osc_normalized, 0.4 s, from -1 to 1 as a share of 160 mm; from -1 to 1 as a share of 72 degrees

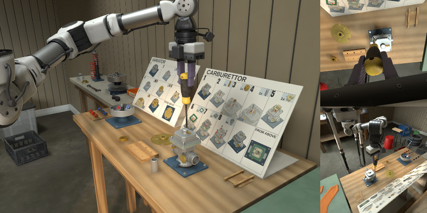R 766 39 278, 1 1 -100, 21 -98 -1, 31. Base. Camera 341 -644 462, 41 85 -32, 90 -44 -3

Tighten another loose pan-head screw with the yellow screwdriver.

[0.011, -0.001, -0.001, 0.008, 0.002, -0.665, 0.61, 0.000, 0.000, 0.000]
